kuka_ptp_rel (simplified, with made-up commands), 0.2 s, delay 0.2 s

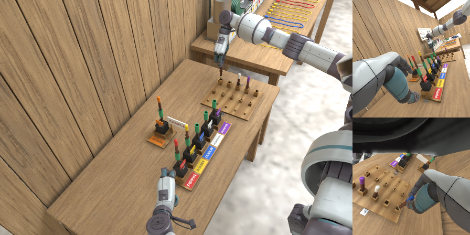R joints 80 41 -44 38 93 -98 -102, 785 -512 165, 0 0 -100, -6 100 0, 0, tips 21 43 153, 25 72 155, 9 54 85. L joints 6 84 -15 116 160 -25 -85, 540 319 215, 22 -52 -83, -59 60 -54, 68, tips 21 -14 153, 30 -102 155, 6 -102 155. Torso joints 521. Base. Camera 150 735 1242, 42 -52 -74, -82 -57 -7

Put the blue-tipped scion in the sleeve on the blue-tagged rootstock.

R: PTP_REL {A1 0.51, A2 -0.08, A3 0.39, A4 6.18, A5 0.70, A6 -0.07, A7 6.56}
L: PTP_REL {A1 0.20, A2 0.06, A3 0.01, A4 0.07, A5 -0.09, A6 0.05, A7 0.19}
L: GRIP(68.5)
SET_torso({t1 -0.9})
